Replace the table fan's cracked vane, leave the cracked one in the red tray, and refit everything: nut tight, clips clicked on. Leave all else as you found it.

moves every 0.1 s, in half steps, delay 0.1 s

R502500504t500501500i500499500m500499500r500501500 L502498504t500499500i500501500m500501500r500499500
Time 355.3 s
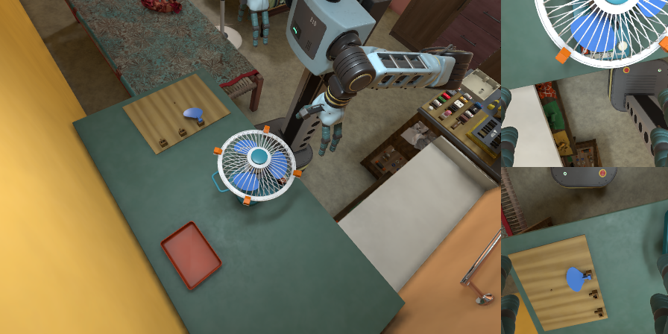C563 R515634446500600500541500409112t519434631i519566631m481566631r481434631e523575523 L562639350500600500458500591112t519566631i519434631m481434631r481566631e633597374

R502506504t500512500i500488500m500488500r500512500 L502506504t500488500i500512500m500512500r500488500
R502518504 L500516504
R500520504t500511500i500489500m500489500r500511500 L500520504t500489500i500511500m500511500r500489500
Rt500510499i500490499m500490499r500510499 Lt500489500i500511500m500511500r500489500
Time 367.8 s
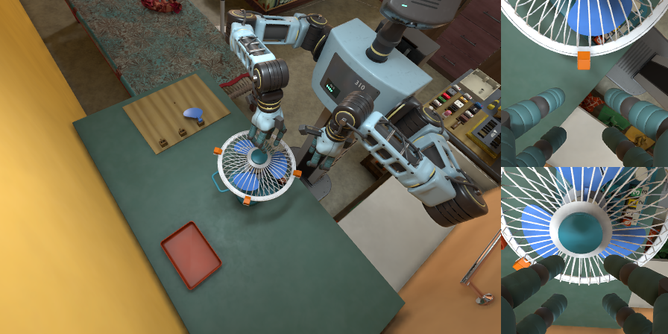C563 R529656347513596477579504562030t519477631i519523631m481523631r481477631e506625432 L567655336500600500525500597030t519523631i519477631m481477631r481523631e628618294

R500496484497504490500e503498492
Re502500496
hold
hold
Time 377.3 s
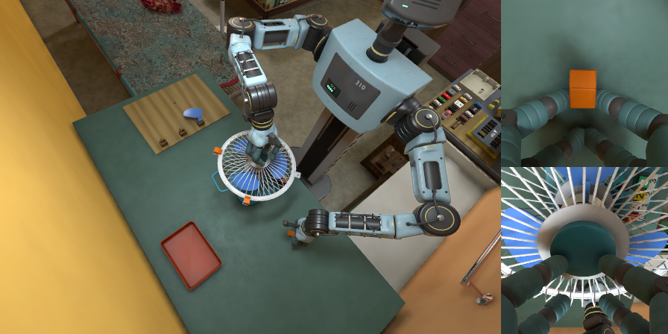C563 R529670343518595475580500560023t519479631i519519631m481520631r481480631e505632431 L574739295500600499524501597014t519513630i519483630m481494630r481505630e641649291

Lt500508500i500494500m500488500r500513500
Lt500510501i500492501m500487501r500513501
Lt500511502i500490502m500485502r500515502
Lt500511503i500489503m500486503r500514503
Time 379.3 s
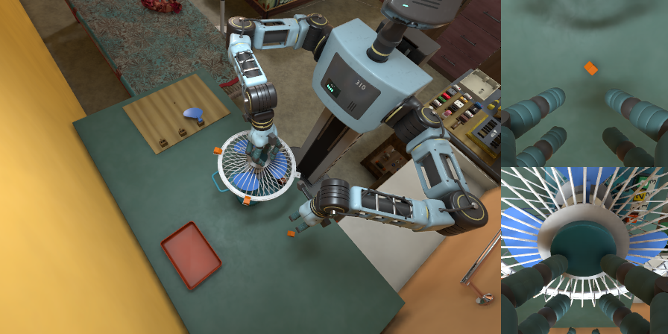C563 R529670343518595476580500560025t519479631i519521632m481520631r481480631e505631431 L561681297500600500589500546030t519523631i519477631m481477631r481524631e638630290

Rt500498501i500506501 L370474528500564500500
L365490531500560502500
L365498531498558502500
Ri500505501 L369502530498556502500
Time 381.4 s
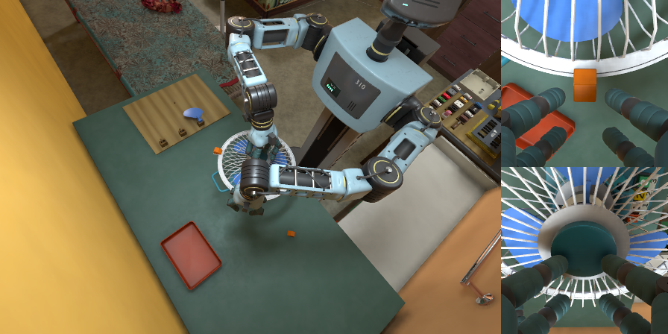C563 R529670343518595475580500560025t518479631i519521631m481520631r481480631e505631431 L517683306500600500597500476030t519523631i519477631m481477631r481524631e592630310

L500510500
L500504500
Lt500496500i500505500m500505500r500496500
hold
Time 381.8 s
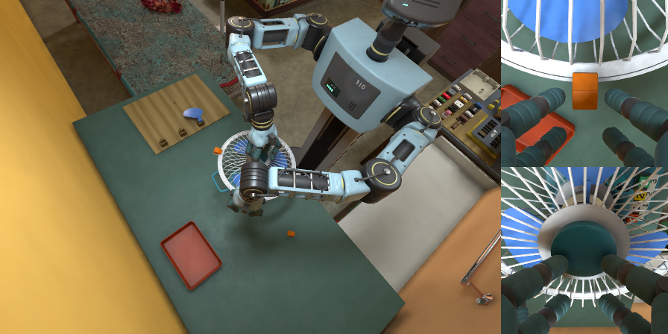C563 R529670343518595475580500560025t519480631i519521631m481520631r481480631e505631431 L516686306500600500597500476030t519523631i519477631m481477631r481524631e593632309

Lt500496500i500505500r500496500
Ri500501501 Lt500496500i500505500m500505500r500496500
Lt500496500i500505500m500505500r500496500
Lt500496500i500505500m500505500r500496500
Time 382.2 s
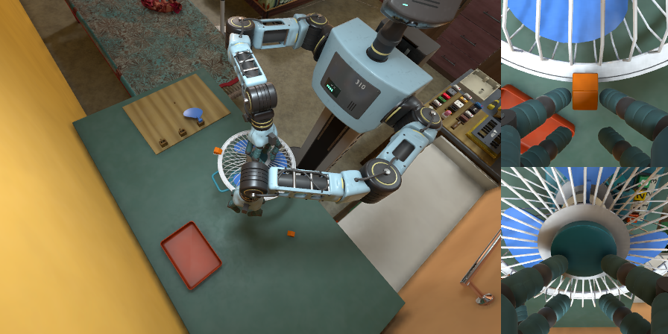C563 R529670343518595475580500560025t519480631i519521631m481520631r481480631e505631431 L516686306500600500597500476020t518519631i519482631m481482631r481519631e593632309

Lt500496500i500501500m500505500r500496500
Lt500501500m500505500r500496500
Li500500499m500505500r500496500
Lm500505500r500496500
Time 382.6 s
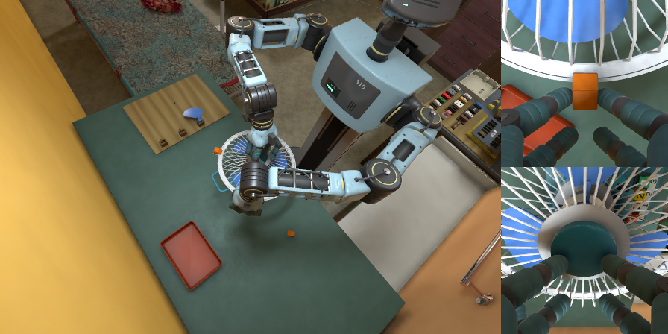C563 R529670343518595475580500560025t519479631i519521631m481520631r481480631e505631431 L517686306500600500597500476017t518517631i519483632m481488631r481515631e593632309

Rt500499501 Lm500505500r500496500
Ri500500501 Lm500505500r500496500
Lm500504500r500496500
Lr500496500
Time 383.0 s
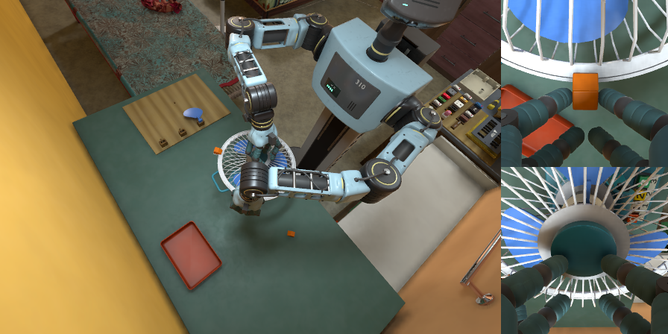C563 R529670343518595475580500560025t519480631i519521631m481520631r481480631e505631431 L516686306500600500597500476018t518518631i519483631m481493631r481510631e593632309

Lr500496500
Lt500494498i500510497m500510495r500491496
Lt500481492i500528486m500527482r500474484
Lt500471484i500541471m500539466r500462468
Lt500470481i500543466m500541461r500460463
L500494500t500470482i500543466r500460464
Ri500499501 L500488500t500471483
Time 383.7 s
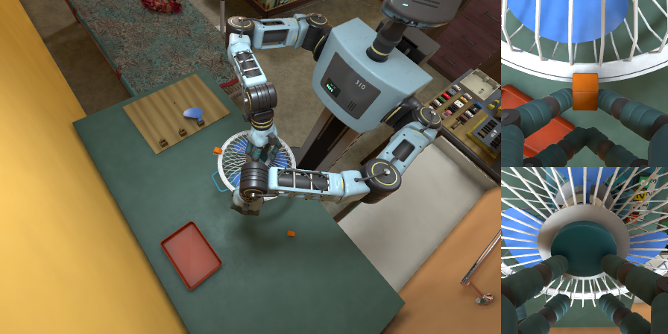C563 R529670343518595475580500560025t518480631i519521631m481520631r481480631e505631431 L516686306500600500597500476012t518514629i519486630m481497630r481506630e593632309

L500482500
Ri500499500 L500482502
L500484502
L500484500
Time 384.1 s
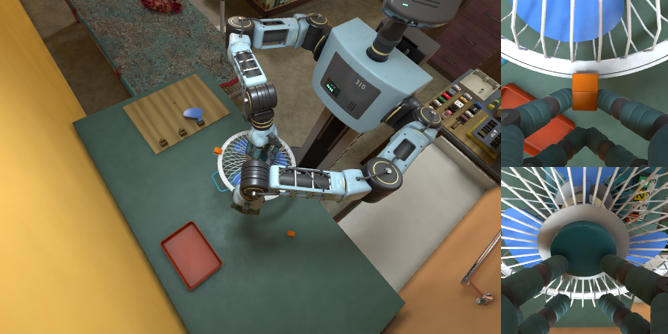C563 R529670343518595475580500560025t518479631i519521631m481520631r481480631e505631431 L516683306500600500597500476012t518514629i519486630m481497630r481506630e593631309

hold
L500494500
hold
Rt501499501i500498500
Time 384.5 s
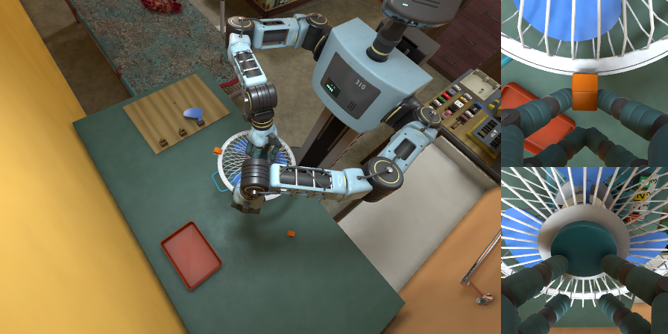C563 R529670343518595475580501560025t518480631i519521631m481520631r481480631e505631431 L516681306500600500597500476012t518514629i519486630m481497630r481506630e593630310

hold
R500514500500502498500t501496501i500501501m500503500r500497500 L500498500
R494502503502510498500i500502501 L505488493
R487488505504522496500t501495501 L516478480
R471486511505546493500i500503500 L539476455
R460488516507568493500t500499500 L561480433
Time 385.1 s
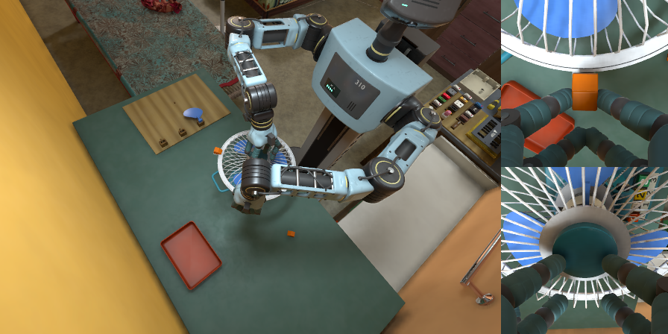C563 R528670344517595475583499555029t519477632i519522632m481522631r481478631e505631431 L517680304500600500597500476012t518514629i519486630m481497630r481506630e593629309

R454498519511584493500t499501499i500501499e496486521 L579490415e569494448
R454504519511588493500e498486514 L585508408
R450508520511588491500e498488514 L573542416
R448510520511588491500 L559578433
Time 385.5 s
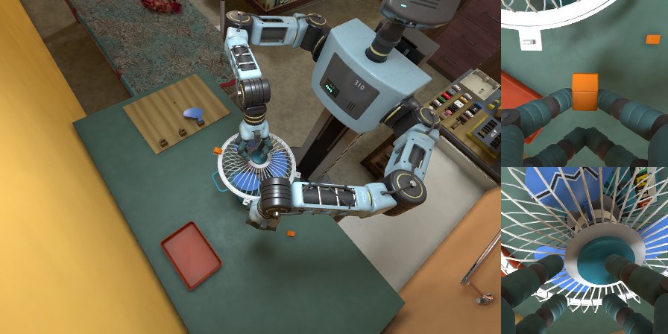C563 R520669346510596474599493512031t519476631i519524631m481523631r481477631e504628435 L529678291500600500597500476012t518514629i519486630m481497630r481506630e605628300

R446510520513588491500 L539608455
R446510520513590493500 L525624475
R448510520513590493500 L517630486
R448510520513588493500 L515630488
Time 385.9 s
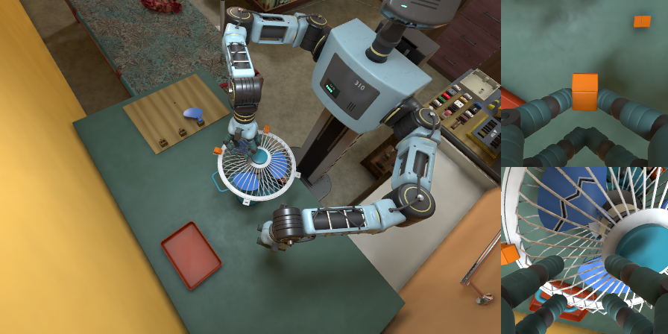C563 R510671349503598479590489459031t519476631i519524631m481523631r481477631e504627437 L537694281500600501597500476012t518514629i519486630m481497630r481506630e612635296

R450510520513588493500e503492492 L513630489e491552509
R448508520511588493500e503492488 L513628491
R448508518511588493500e504492485 L511618493
R448508520511588493500e504498481 L510602495
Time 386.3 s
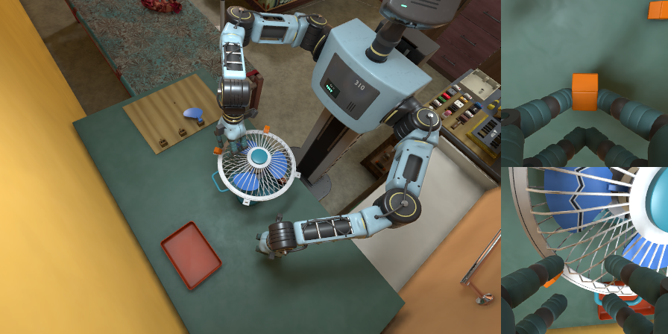C563 R501673352498599487555490417031t519476631i519524631m481523631r481477631e504626436 L539718279501600501597500476012t518514629i519486630m481497630r481506630e612645297

R448510520513588493500e508496479 L506580495
R450510520513588493500e508500477 L504562498
R454508517511578495500 L504550500
R463506514508562495500 L502540502
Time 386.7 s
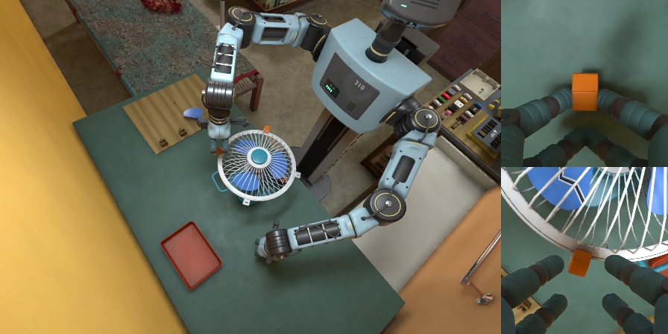C563 R491675355498600496504496400031t518476631i519524631m481523631r481477631e505625433 L541734278501600501597500476012t518514629i519486630m481497630r481506630e609652300

R479504510504538498500 L502524504
R491500507502518500500 L502510504t500472484i500543465
hold
hold
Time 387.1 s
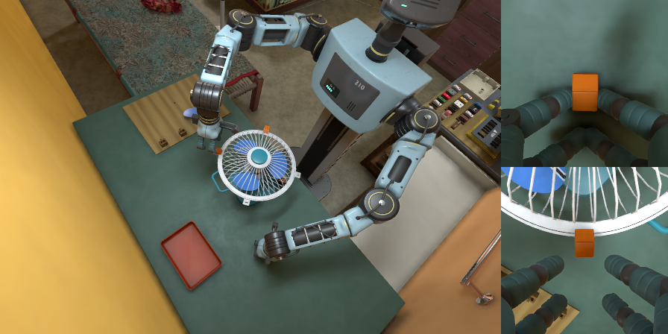C563 R486676357500600500475500403031t518476631i519524631m481523631r481477631e505626431 L541739278500600500597500476012t518514629i519486630m481497630r481506630e608655301

R502500500
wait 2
R502500500
hold
R502500500
hold
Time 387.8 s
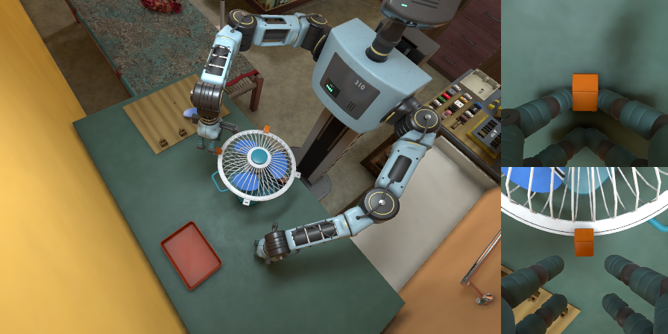C563 R486676357500600500475500403031t519476631i519524631m481523631r481477631e506626431 L541739278500600500597500476012t518514629i519486630m481497630r481506630e608655301

hold
Lt500485493i500526486m500524484r500477485
Lt500499500i500499500m500500499r500501500
Lt500502500i500498500m500498500r500502500
Lt500504500i500496500m500496500r500503500
Lt500506500i500494500m500489500r500510500
Lt500507501i500493501m500486501r500511501
Lt500506501i500492501m500484501r500512501
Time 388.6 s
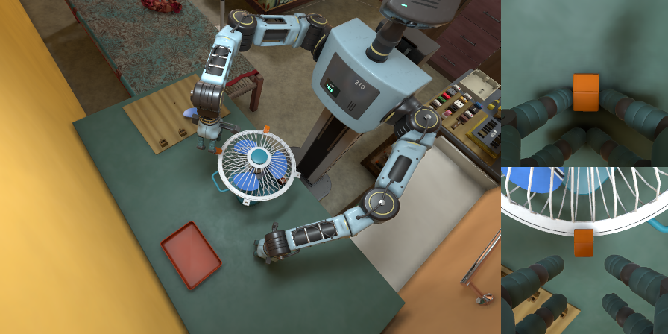C563 R486676357500600500475500403031t518476631i519524631m481523631r481477631e506626431 L541739278500600500597500476019t518519630i519484630m481493630r481509630e608655301

Lt500506501i500492501m500486501r500511501
L502496502t500505501i500493501m500488501r500509501
L502482502t500500501i500501500m500500501r500500501
L502466502500502500500t500488497i500519494m500519494r500482494
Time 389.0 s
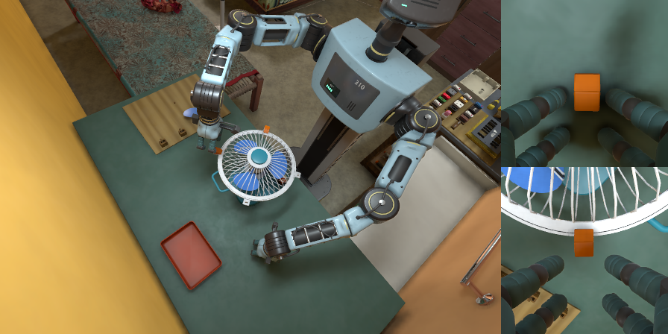C563 R486676357500600500475500403031t518476631i519524631m481523631r481477631e506626431 L541739278500600500597500476032t518525630i519477630m481478630r481521630e608655301

L500450504t500475490i500536483m500537482r500464482
L503430506500510502500t500469484i500543472m500543470r500458471
L501404510498520504500t500507503i500488505m500487505r500514505
L501384512499532506500
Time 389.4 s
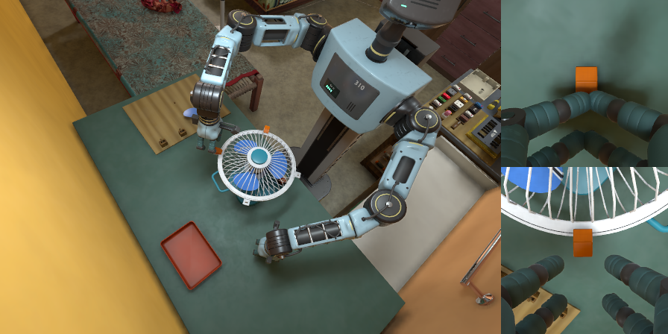C563 R486676357500600500475500403031t518476631i519524631m481523631r481477631e506626431 L540731278500600500596500474000t518509625i519499622m481495625r481505625e610651299

L500370514499538508500t500511505e532440476
L500364514499542508500
L500360516499544508500
R502498502 L500360516499546508500
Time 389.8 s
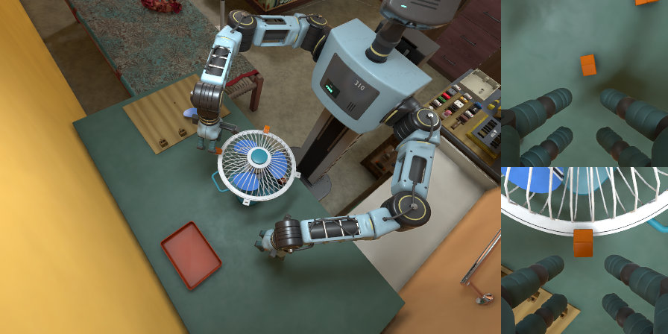C563 R486676357500600500475500403031t519476631i519524631m481523631r481477631e506626431 L540710280495600499589504454022t518520631i519481631m481482631r481519631e617641294

L500360516499546508500
L496362523497546510500e512448499
L495364531497548510500
L490376553495552511500
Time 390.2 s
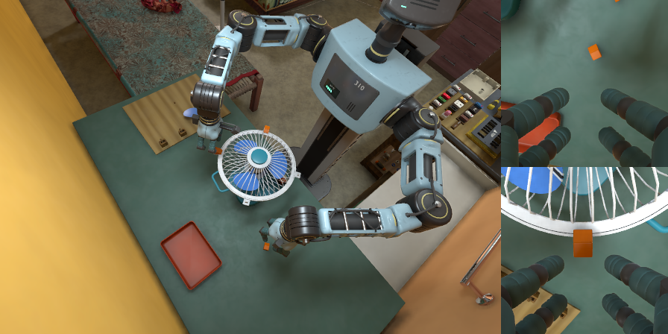C563 R486676357500600500475500403031t518476631i519524631m481523631r481477631e506626431 L539686282489599500573508432024t518520631i519480631m481480631r481520631e622633293

L484394578495554511500
L477422603493554511500
L473452622493552511500
L472476630491548511500e469488511
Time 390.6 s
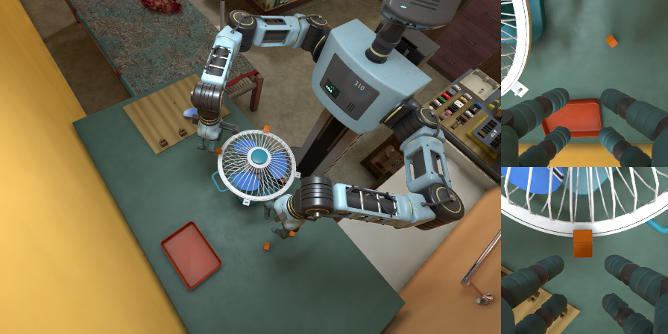C563 R486676357500600500475500403031t518476631i519524631m481523631r481477631e506626431 L536666294482598501546510412024t518520631i519480631m481480631r481520631e622626293

L471492636493544511500e463492514
L471498636493544511500e456490519
L471500638493544511500
L471500636493542511500
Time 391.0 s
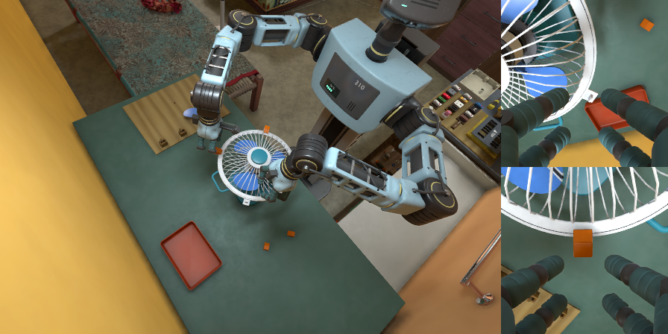C563 R486676357500600500475500403031t518476631i519524631m481523631r481477631e506626431 L530663317476597502519506402024t518520631i519480631m481480631r481520631e616624296

L470500632493540511500
L474500615493536509500
L482500591495530507500
L490500557498520504500
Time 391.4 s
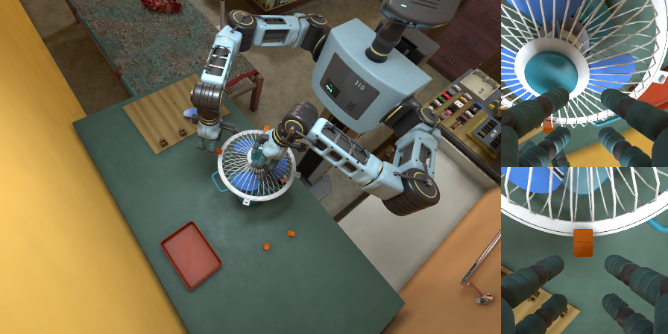C563 R486676357500600500475500403031t518476631i519524631m481523631r481477631e506626431 L524663340471596503494501400024t518520631i519480631m481480631r481520631e606623301

L495500529
hold
L502500502500500502500
hold
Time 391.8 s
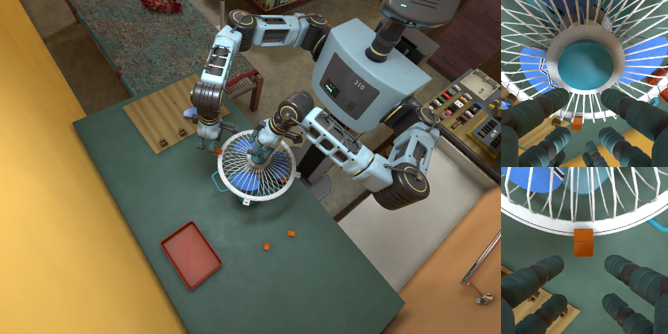C563 R486676357500600500475500403031t518476631i519524631m481523631r481477631e506626431 L522664347470595505486500401024t518520631i519480631m481480631r481520631e602623303

hold
hold
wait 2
L504498502
hold
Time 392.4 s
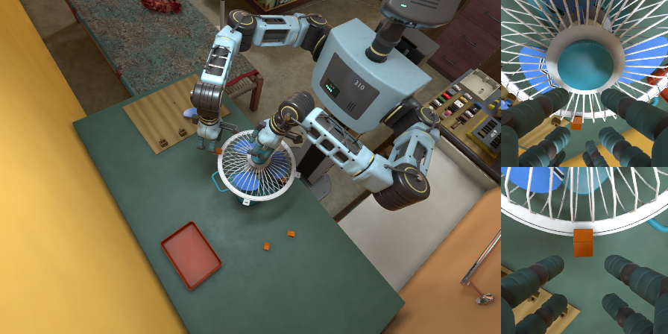C563 R486676357500600500475500403031t518476631i519524631m481523631r481477631e506626431 L523664347469595505486500401024t518520631i519480631m481480631r481520631e602623303

hold
L504498500
hold
hold
R502514502 L502514500e500500500
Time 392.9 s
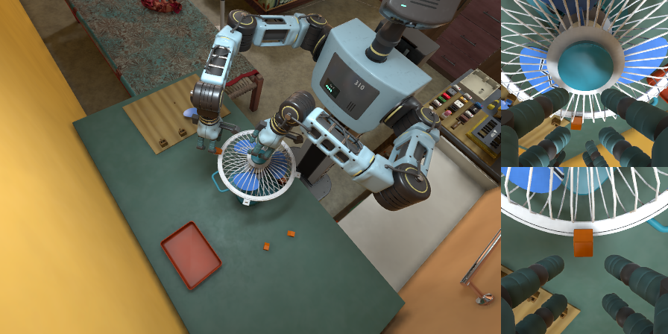C563 R486676357500600500475500403031t518476631i519524631m481523631r481477631e506626431 L523663347469595505486500401024t518520631i519480631m481480631r481520631e602623303

R502528502 L500528500
R502538502 L500534500
R502538502 L502534500
R502536502 L502530500
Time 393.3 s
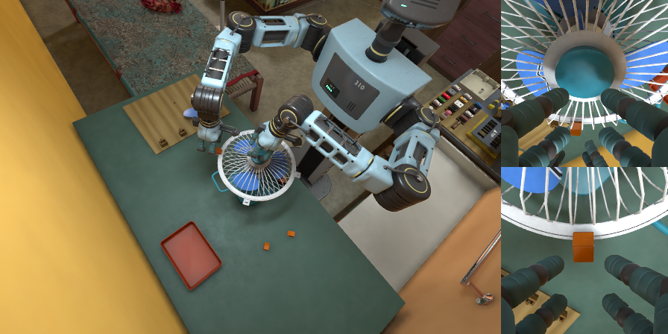C563 R486680357500600500475500403031t518476631i519524631m481523631r481477631e505628431 L523667347469595505486500401024t518520631i519480631m481480631r481520631e603624303

R502532502 L504526502
R502520502 L502518504
L502514502
hold
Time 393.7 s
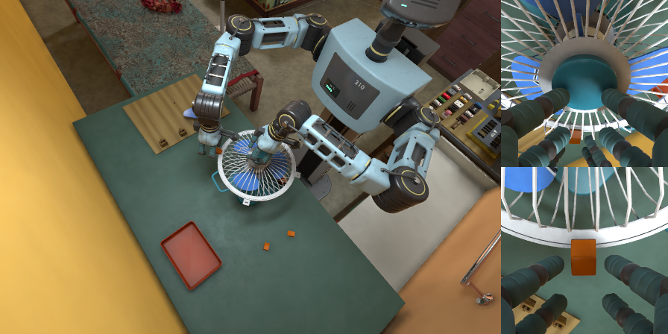C563 R486685357500600500475500403031t518476631i519524631m481523631r481477631e505631431 L523671347469595505486500401024t518521631i519481630m481480631r481520631e603625302

Rt500505500i500495500m500495500r500505500
Lt500498500i500502500m500504499r500496499
Rt500505500m500495500r500505500 Lt500495499i500508498m500509497r500490497
Rt500505500i500495500m500495500r500505500 Lt500491497i500513496m500514495r500485495
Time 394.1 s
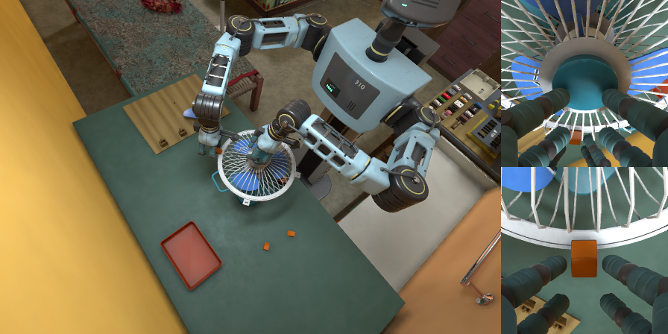C563 R486686357500600500475500403025t519480631i519521631m481520631r481480631e505631431 L523671347470595504486500401024t518521631i519481630m481481631r481520631e602625302

Rt500505500i500496500m500495500r500505500 Lr500488496
Rt500505500i500496500m500495500r500505500 Lt500492498i500511497m500505498r500495498
Rt500500499i500498500m500495500r500505500 Lt501495500i500508499m500498501r500502501
Rt500499500i500501500m500495500r500505500 Lt501500501i500504500m500494502r500506502
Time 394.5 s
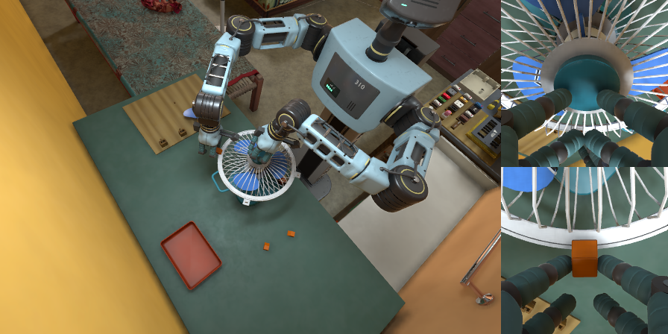C563 R486686357500600500475500403017t519484631i519517631m481515631r481485631e505631431 L523671348470595505486500401016t518515628i519483629m481493627r481507627e602626302

Rm500495500r500505500 Lt500502501i500502500m500493502r500507502
Rm500495500r500505500 Lt500503501i500501500m500494502r500506502
Ri500499500m500495500r500505500 Lt500504502i500500501m500495502r500505502
Rm500495500r500505500 Lr500504501
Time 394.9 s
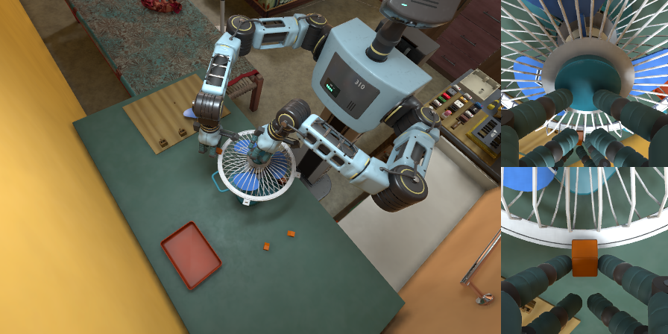C563 R486686357500600500475500403019t519483631i519518631m481509631r481491631e505631431 L523671348470595505486501401015t518514629i519483629m481486629r481513629e602626302

Rt500514495i500480492m500483491r500517491 Lt500505502i500499501m500497501r500503501
Rt500526487i500464479m500467476r500533476
Rt500533479i500455465m500459461r500541461 Li500499501m500498500r500502500
R502494498t500531480m500460463r500540463
R502486498 Lr500501500
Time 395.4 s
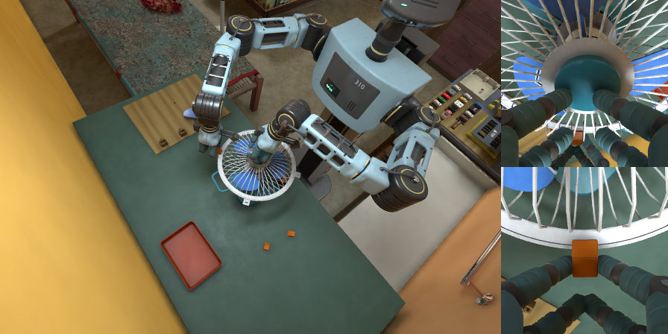C563 R486686357500600500475500403012t519487630i519515631m481505630r481495630e505631431 L523671347470595505486500401015t518514629i519483629m481483630r481517630e602626302

R502480498 Li500498501
R502482498
R502484498 Lm500499500
R502484498
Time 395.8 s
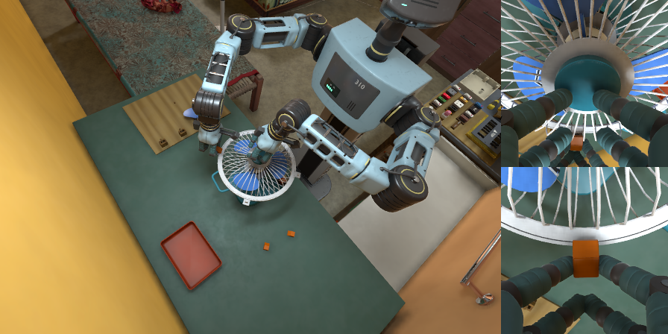C563 R486683357499600500475500403012t518487630i519515631m481505630r481496630e505630431 L523671347470595505486500401015t518514629i519483629m481482630r481518630e602626302

hold
R502494500
hold
hold
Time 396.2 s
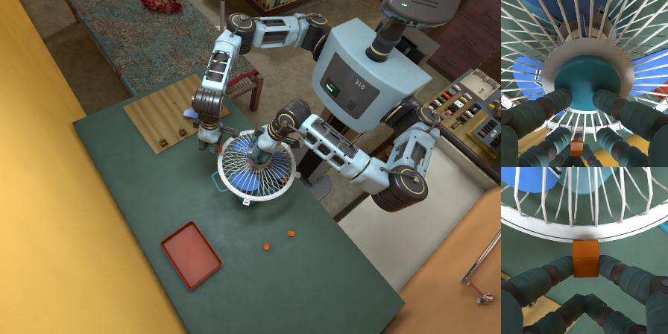C563 R486681357500600500475500403012t518487630i519515631m481505630r481496630e505629431 L523671347470595505486500401015t518514629i519483629m481481630r481518630e602626302

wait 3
R500500498
hold
hold
R502500498
hold
hold
R496486504
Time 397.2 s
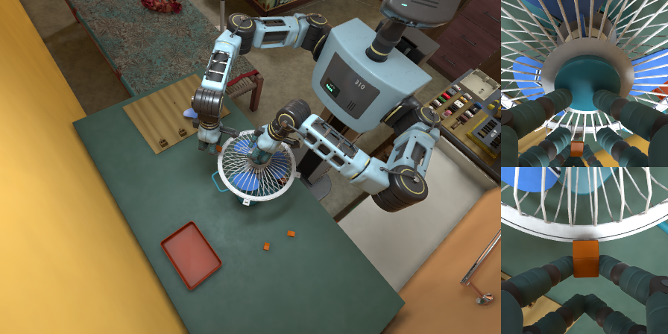C563 R486681357500600500475500403012t518487630i519515631m481505630r481496630e505629431 L523671347470595505486500401015t518514629i519483629m481481630r481518630e602626302

R488474515t500529482
R466472542e491486531
R447480566e487490548
R431500584e487498562
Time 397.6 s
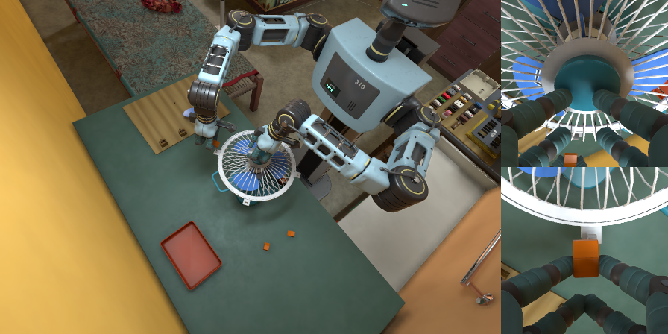C563 R482678361499600500475500403012t518487630i519515631m481505630r481496630e505628433 L523671347470595505486500401015t518514629i519483629m481481630r481518630e602626302

R429520588e486510560
R442556573e489524549
R459590553i500455464e492536533
R475614531
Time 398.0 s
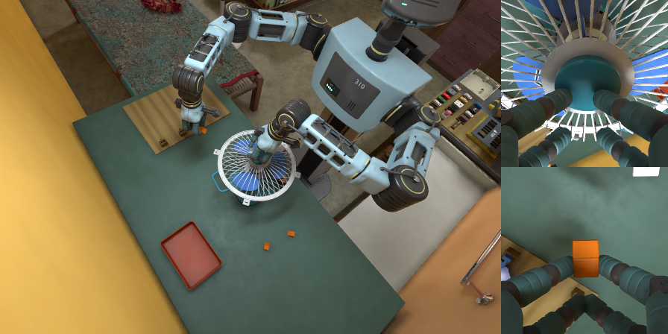C563 R470683375500600500475500403012t518487630i519515631m481505630r481496630e502629444 L523671347470595504486500401015t518514629i519483629m481481630r481518630e602625302

R484622518
R489626513
R491628513
R493628511
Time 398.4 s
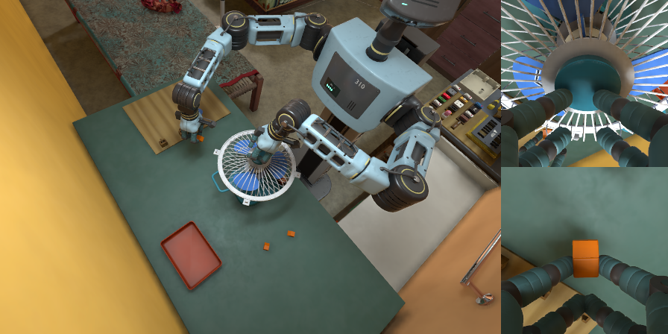C563 R467705379500600500475500403012t518487630i519515631m481505630r481496630e502638446 L523671347470595505486500401015t518514629i519483629m481481630r481518630e602625302

R493624511e506550479
R495612509
R495596507
R498576504
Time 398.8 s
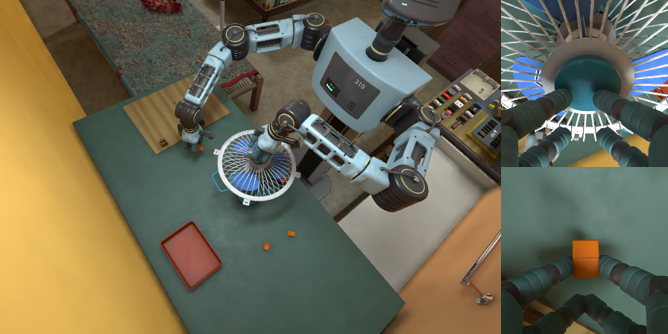C563 R465726381500600500475500403012t518487630i519515631m481505630r481496630e503647444 L523671347470595504486500401015t518514629i519483629m481481630r481518630e602625302

R498558502
R500546500
R500538500
R502526500
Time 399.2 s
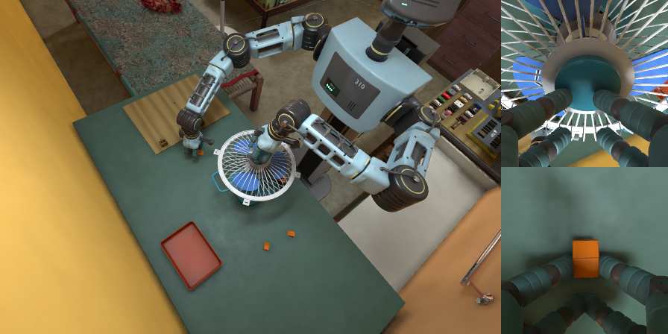C563 R465737382500600500475500403012t518487630i519515631m481505630r481496630e505653441 L523671347470595504486500401015t518514629i519483629m481481630r481518630e602625302

hold
hold
hold
Rt500516493i500474486m500476485r500524485
Rt500501500i500501500m500499500r500499500
